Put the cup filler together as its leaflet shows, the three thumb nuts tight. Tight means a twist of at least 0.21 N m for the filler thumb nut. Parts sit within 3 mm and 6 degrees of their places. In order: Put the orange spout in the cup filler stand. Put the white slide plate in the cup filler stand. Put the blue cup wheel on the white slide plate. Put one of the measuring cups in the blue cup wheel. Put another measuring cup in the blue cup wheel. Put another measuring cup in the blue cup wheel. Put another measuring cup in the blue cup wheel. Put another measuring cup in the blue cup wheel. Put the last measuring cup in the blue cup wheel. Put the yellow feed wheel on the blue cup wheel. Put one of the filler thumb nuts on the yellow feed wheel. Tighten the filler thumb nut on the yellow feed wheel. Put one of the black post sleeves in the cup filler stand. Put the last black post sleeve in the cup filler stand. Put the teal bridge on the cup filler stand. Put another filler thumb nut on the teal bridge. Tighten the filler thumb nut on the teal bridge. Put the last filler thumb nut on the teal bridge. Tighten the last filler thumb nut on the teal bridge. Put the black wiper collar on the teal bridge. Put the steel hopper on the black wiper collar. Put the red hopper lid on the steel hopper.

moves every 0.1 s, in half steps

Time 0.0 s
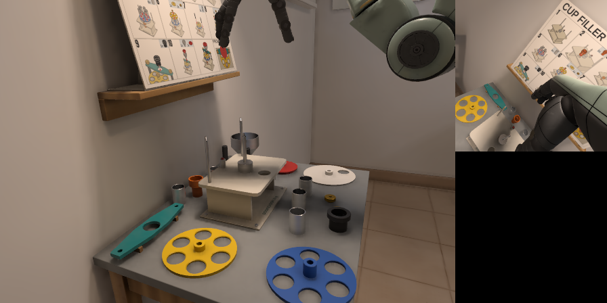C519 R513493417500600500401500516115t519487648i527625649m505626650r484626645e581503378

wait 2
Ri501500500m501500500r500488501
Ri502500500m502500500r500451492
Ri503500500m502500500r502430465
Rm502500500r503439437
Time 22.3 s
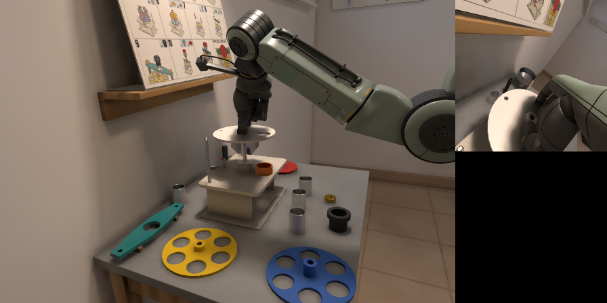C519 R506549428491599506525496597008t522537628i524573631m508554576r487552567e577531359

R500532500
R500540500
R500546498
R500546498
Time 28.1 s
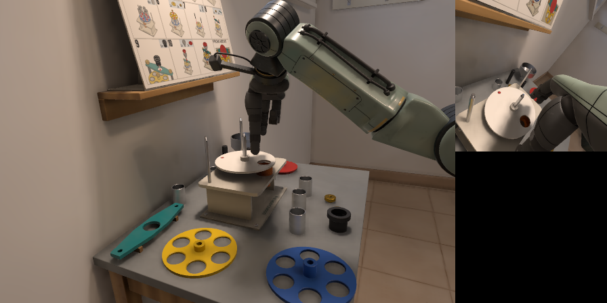C519 R513547413492600505516497599115t519488648i531624649m508624650r487548580e585535352

R514492472500498500500t500511501i500489501m500489500
R517502465498496498500t500511500i500489500m500489500
R516512460498496498500t500511500i500490500m500490500
R511518461498496498500t500511500i500490500m500489500
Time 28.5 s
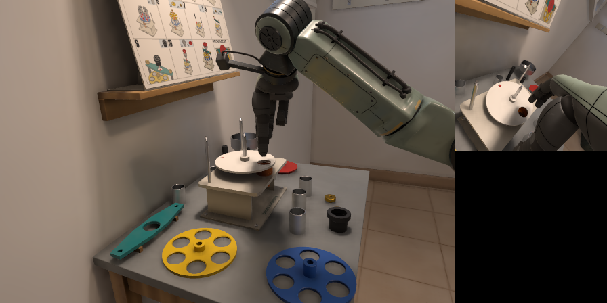C519 R516547406493600504514497599089t520502649i530610650m508610650r487548580e589537349

R511522461498496498500t500511500i500490500m500489500
R511520461498496498500t500511500i500490500m500489500
R511522463498496498500t500510500i500490500m500489500
R511522463498494498500t500510500i500490500m500489500
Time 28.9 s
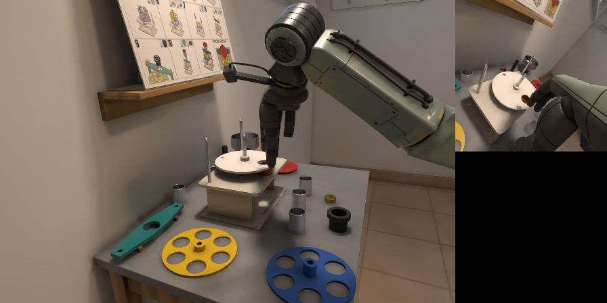C519 R518552397494600503511497599063t520515649i530597650m508596650r487548580e594539345

R511524463t500509500i500489500m500489500
R509524465498496500500t500509500i500489500m500489500
R509524463498494498500t500509500i500494500m500494500
R509524463t500508500i500494500m500495500
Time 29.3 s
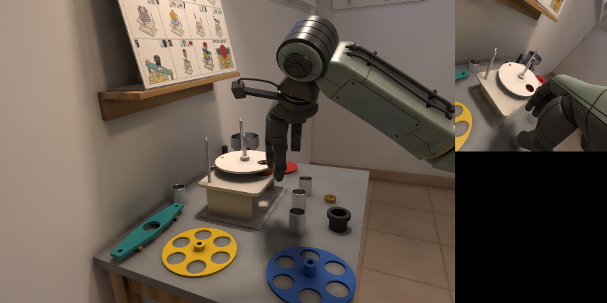C519 R521557389496600502507498600039t520526649i530585650m508583650r487548580e600540342

R509524465500496500500t500502499i500496499m500497499
R509524465498494500500t501510498i500490498m500492498r500500497
R511526463498494498500t500501500i500498500m500499500r499500500
R509526465498496498500t500505499i500498499m500498499r500500499
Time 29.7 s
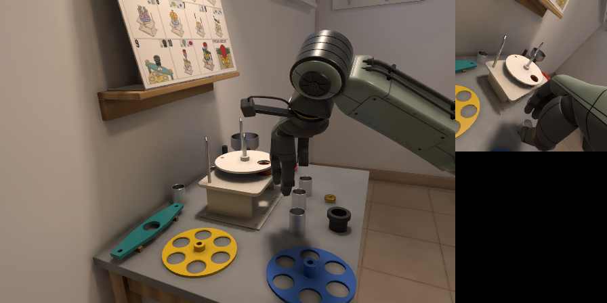C519 R523563381496600502503498600024t520534648i530577649m508577649r486548578e606541340

R509526465498496498500t499497501i500503501m500503501r500500502
R509526465498494498500
R509528465498494498500r500500501
R509526465498494500500t500499500i500501500m500501500
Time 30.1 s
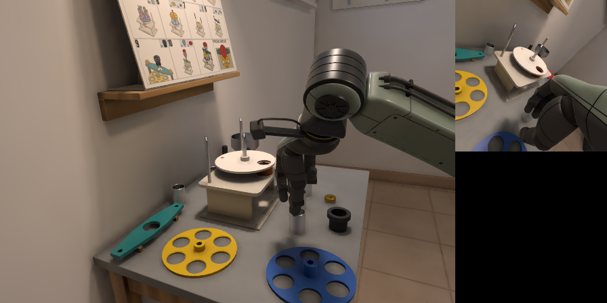C519 R525569373498600501499498600030t519532649i530580650m508580650r486548580e611542339

R509526465498494500500
R508528467
R508528467498496498500
R508528467498494498500
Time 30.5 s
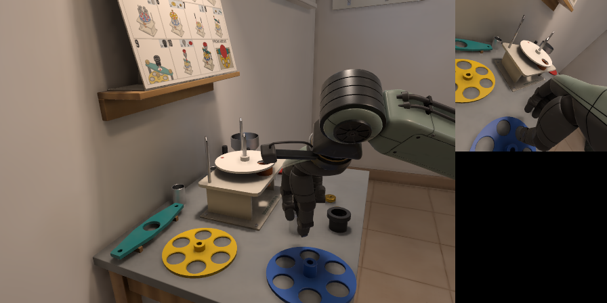C519 R526575365499600501496499600030t519531648i530581650m508580650r486548580e615542338

R508530467498494498500
R508530467498496500500
R508528469500496500500
R507526475500496498500
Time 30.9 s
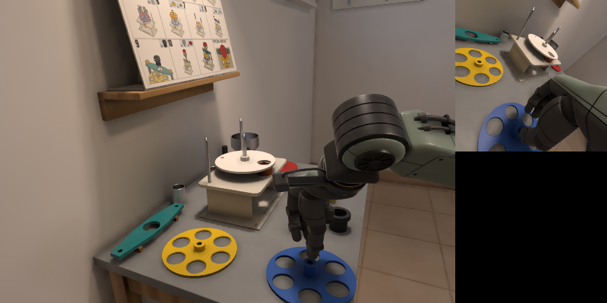C519 R528581358500600501492499600030t519531648i530581650m508580650r486548580e619542338

R505520483498496498500
R502508492498498500500
hold
hold
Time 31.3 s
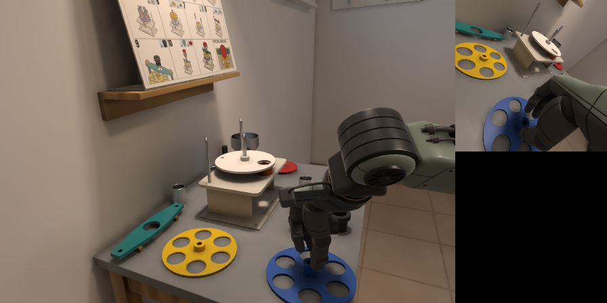C519 R529584356500600500490500600030t519531648i530581650m508580650r486548580e620542339

hold
R500512500
R500524500t500501500i500498500m500499500
R500528500t500505500i500495500m500495500
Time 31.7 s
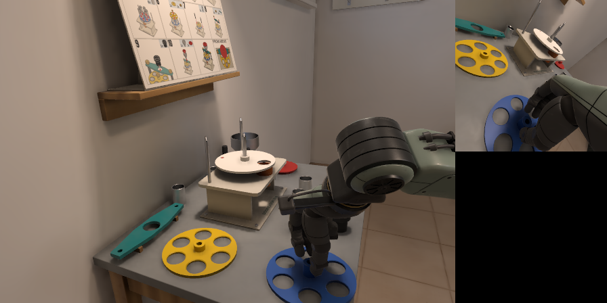C519 R529587356500600500491500600030t519531648i530580650m508580650r486548580e620542339

R500524500t500508500i500492500m500492500
R502514500t500510500i500495500m500495500
Rt500503500i500495500m500495500
Ri500498499m500499499
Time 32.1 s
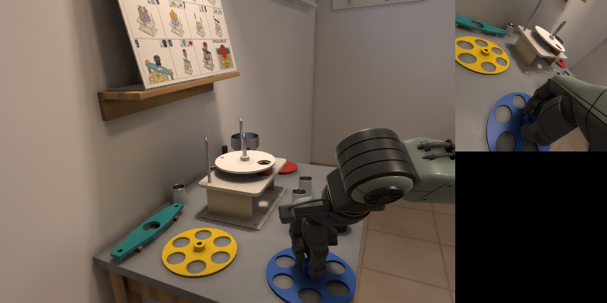C519 R529590356500600500491500600018t520538649i531574650m508574650r486548580e621542339

Rt501507497i499495498m500496498r500500497
R500502500t501515495i499493497m500494497r500500496
Rt502517494i499492497m500493497
Rt502516495r500500496
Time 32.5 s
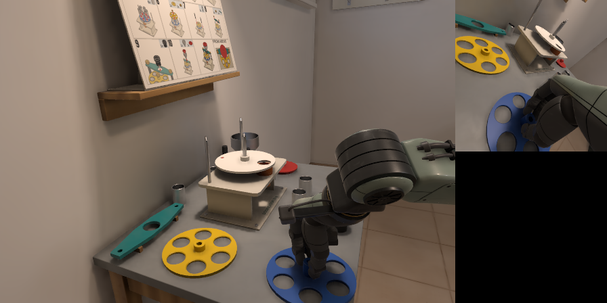C519 R529590356500600500491500600015t520539648i531573649m508573649r486548576e621542339

Ri499492498
Rr500500497
Rr500501497
R500496500
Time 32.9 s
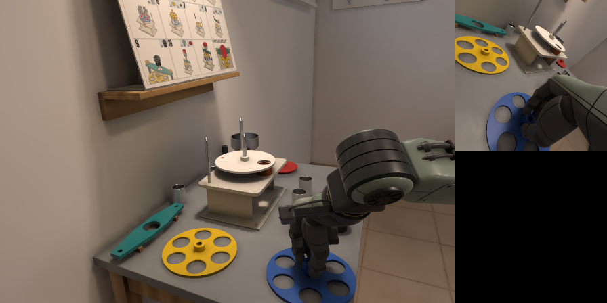C519 R529590356500600500491500600015t520539648i531573650m508573649r486549572e621542339

R499480504r500501497
R497462507
R492438523500496500500r500501497
R487420538500494500500
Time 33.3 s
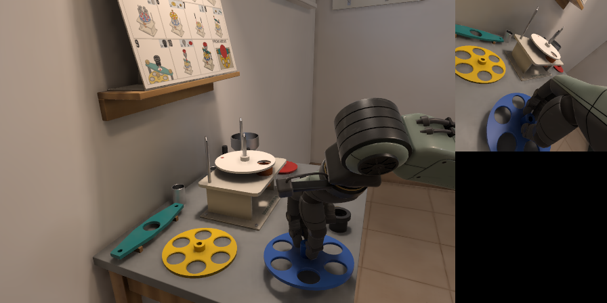C519 R528579360500600500489500599015t520539648i531573650m509573649r486550569e619542339

R482414553500494500500
R480414563500494500500r500502499
R477416567502492500500
R477420569502492500500
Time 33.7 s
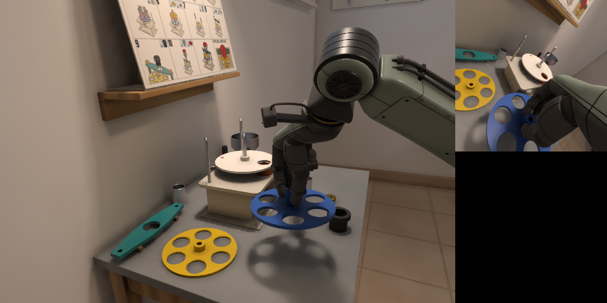C519 R523561373500600500483500599015t520539648i531573650m509573649r486552567e611542339

R476424573502492500500
R475428577502492500500
R475430579502490500500
R474434581500490500500
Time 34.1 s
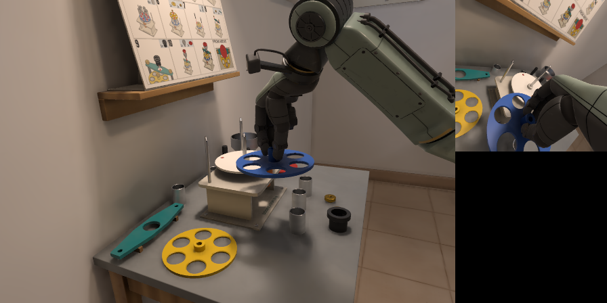C519 R518545391500600500476500597015t520539648i531573650m509573649r486552567e598540343

R472438584502490500500
R471446588502488500500
R470462594502488500500
R467478598502488500500
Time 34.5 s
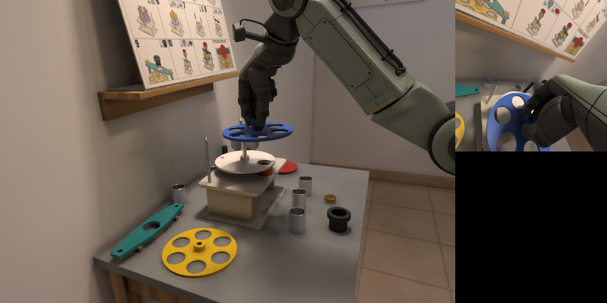C519 R512535408500600500468500595015t520539648i531573650m509573649r486552567e584535354

R470496592502488500500
R474512583502490502500
R481522557502492502500
R487524534
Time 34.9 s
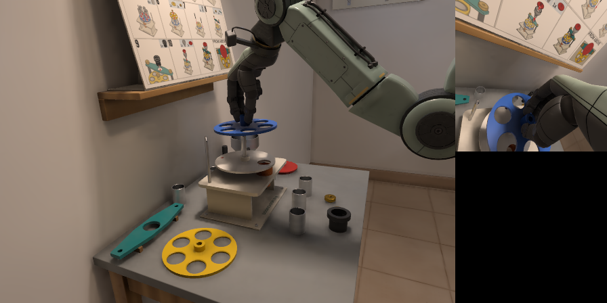C519 R506538427501600500461501592015t520539648i531573650m509573649r486552567e580531363

R493514515
hold
Ri498491497
hold
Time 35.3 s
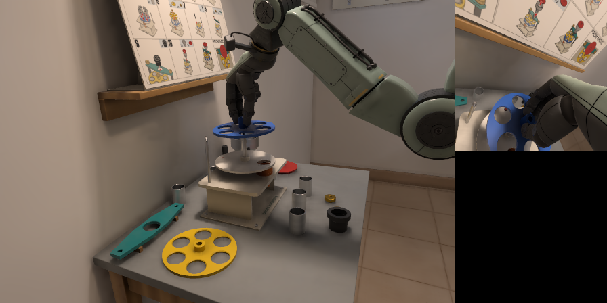C519 R506539428500600500461500592015t520539648i531573650m509573649r486552567e580531363

R500500498
R500502498502502502500
R500504498
R503506496502504502500
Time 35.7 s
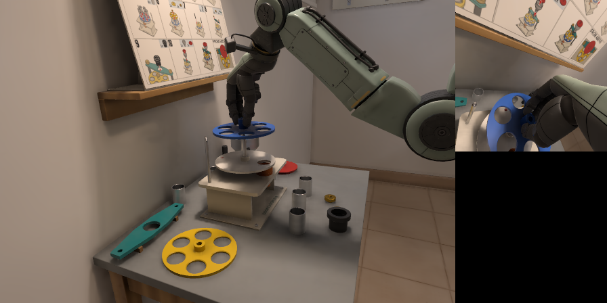C519 R506539428499600501462498592015t520539648i531573650m509573649r486552567e581532363

R503508496502504502500
R500514498502502502500
R500520500
R500532500
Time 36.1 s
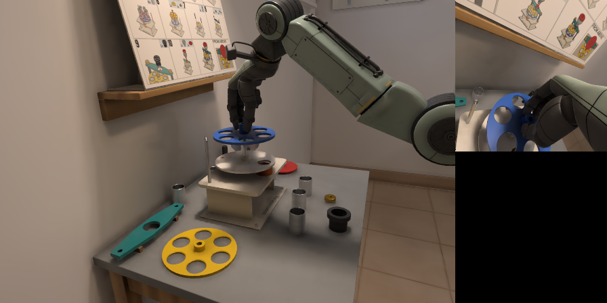C519 R506543427497600502463497593015t520539648i531573650m509573649r486552567e583533361

R500540500
R502546500
R500546500
R500540500
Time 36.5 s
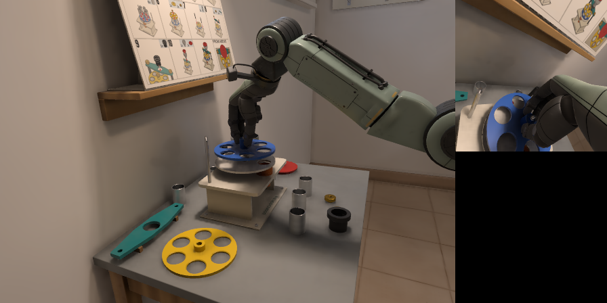C519 R506553427498600502463497593015t520539648i531573650m509573649r486552567e587535358

R500528498
R500512500
R500502500
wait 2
R500500500t501507498i499495499m500496499
Rt500501500i500499500m500499500
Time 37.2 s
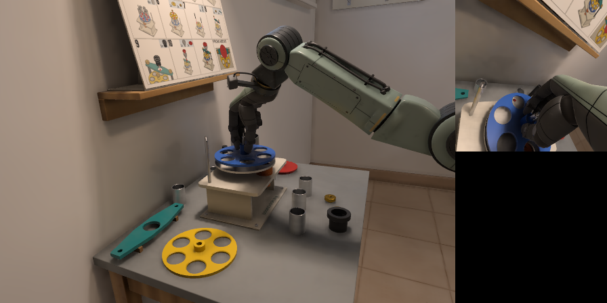C519 R506556427497600502463497593015t520539648i531573650m509573649r486552567e588536357

Rt500499500i500501500m500501500
hold
Rt500499500i500501500m500501500
Ri500501500m500501500
Rt500498500i500503500m500503500
Rt500498500
Rr500500501
Rt500499500i500502500m500502500r500498505
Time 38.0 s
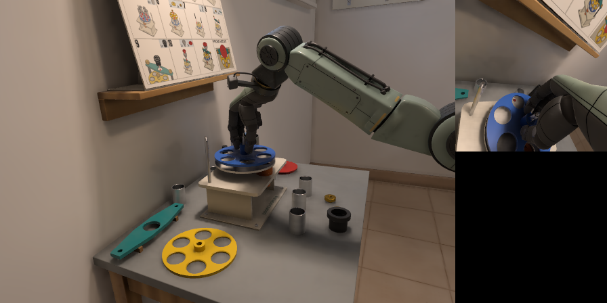C519 R506556427497600502463497593023t519535648i531577650m509577649r486552568e588536357

R500490500t500499500r500499506
R500474500t500498500r500499506
R500456500r500499506
R500444500r500498505
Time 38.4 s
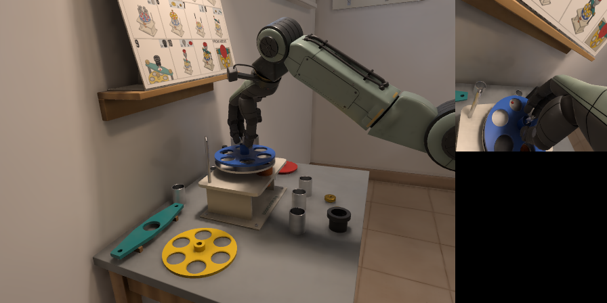C519 R506552427497600502463497593026t519534648i531579650m509579649r486551574e587535359

R508446502500502500500r500498504
R519458506500504500500t500500501r500499503
R535480509498508498500t500496501i500504500m500505501
R553502508498510498500t500493500i500508500m500508500
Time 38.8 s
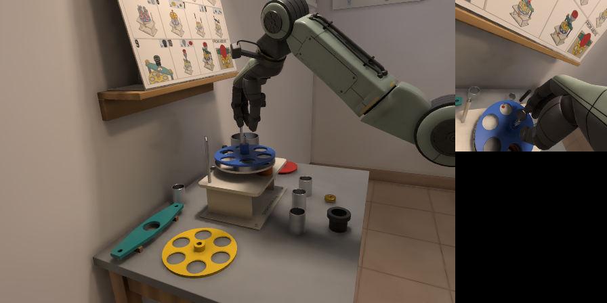C519 R510542428498600502466497594028t519533649i531580650m509580649r486549580e585534361

R571526510500514498500
R582544508500516500500
R586558506498516500500
R586566506498516498500
